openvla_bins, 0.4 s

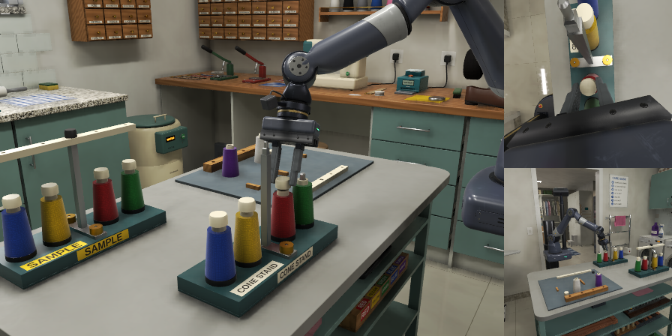R 63 22 951, -15 99 -7, -92 -12 38, 31. Base. Camera 1274, -1 -95 -31

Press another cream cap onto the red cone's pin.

128 134 129 128 128 128 0 128 128 128
